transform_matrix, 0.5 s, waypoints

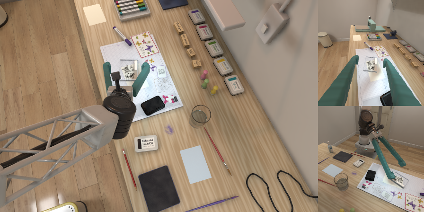R 793 649 94, 24 74 -62, 95 -31 0, 138. Camera 702 128 899, 19 35 -92, 94 -34 6
matrix: 0.195 0.951 0.240 0.793 0.592 -0.310 0.744 0.649 0.782 -0.003 -0.624 0.094; gripper: 0.138

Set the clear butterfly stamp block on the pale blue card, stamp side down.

matrix: 0.193 0.950 0.245 0.794 0.591 -0.311 0.744 0.652 0.783 0.001 -0.621 0.089
